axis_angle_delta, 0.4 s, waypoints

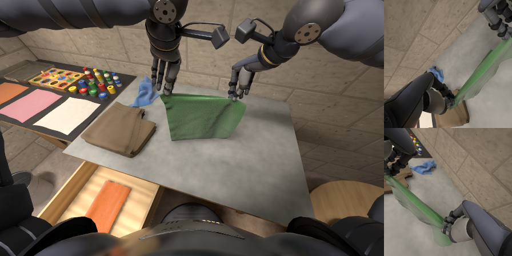R 455 -134 1103, -19 11 -98, 96 23 -16, 0, tips 17 39 124, 22 53 126, 8 49 126, -13 48 121, -28 49 110. L 450 73 1129, -19 28 -94, -97 8 22, 0, tips 17 -38 125, 22 -50 125, 8 -47 126, -12 -46 121, -27 -49 109. Base. Head 0 53. Camera 125 0 1367, 61 0 -80, 0 -100 0

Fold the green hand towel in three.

right position: -3.5 0.0 -3.0; rotation: -0.54 0.84 -0.08 0.9; thumb: 0.2 3.4 -1.7; index: -0.3 -2.2 -1.0; middle: -0.3 -1.0 -0.6; ring: 0.0 0.1 0.0; little: 0.0 0.1 0.0
left position: -3.5 0.0 -3.0; rotation: -0.11 0.78 0.62 0.6; thumb: 0.2 -3.4 -1.7; index: -0.3 2.0 -0.9; middle: -0.2 0.9 -0.5; ring: 0.0 0.0 0.0; little: -0.1 -0.2 0.1
base: 0.0 0.0 0.0
head: -0.1 0.0
